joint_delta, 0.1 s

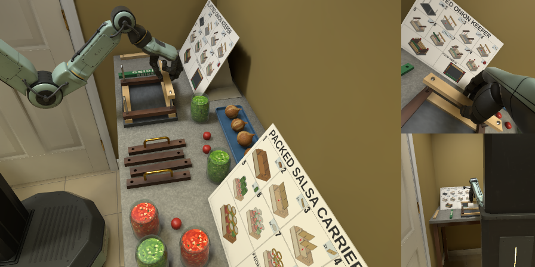R joints -17 24 106 -8 -93 10, 667 175 123, 1 1 -100, 100 7 1, 20, tips 19 36 148, 31 74 150, 8 75 149, -14 52 67. Torso joints 668. Base. Camera 651 -786 711, 12 72 -68, 99 -14 2

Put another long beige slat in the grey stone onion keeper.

R500488488500524504485t503527491i498486495m500488495r499499500 B500500500
